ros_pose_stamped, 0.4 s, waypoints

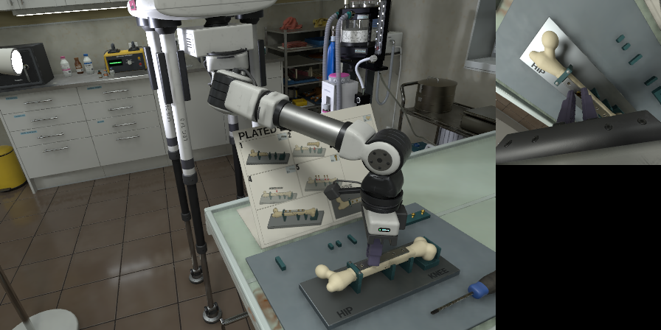R 903 5 90, 0 0 -100, -81 59 0, 13. Base. Camera 1256 -398 552, -82 35 -45, 43 90 -7
pose: {position: {x: 0.9032, y: 0.0052, z: 0.0900}, orientation: {x: 0.451, y: -0.893, z: 0.001, w: 0.000}}
gripper: {position: 0.0126}
base: {forward: 0.0000, left: 0.0000, turn_left: 0.000}

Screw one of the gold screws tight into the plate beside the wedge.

pose: {position: {x: 0.9026, y: 0.0049, z: 0.0908}, orientation: {x: 0.766, y: -0.643, z: 0.001, w: 0.000}}
